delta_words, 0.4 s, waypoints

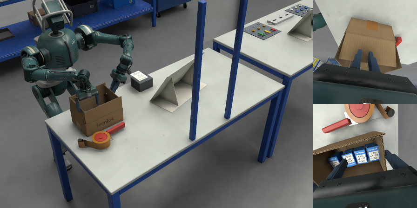R -406 1286 1683, 0 100 0, -81 0 -59, 110. L -280 1290 1853, -43 85 -31, 59 1 -81, 20. Base. Camera 1468, 0 60 80, 100 1 0

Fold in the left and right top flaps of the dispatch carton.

R right 28 down 16 away 21 tipaway 0 close 1 L left 32 down 27 near 23 tipnear 4 tipleft 5 B500500500
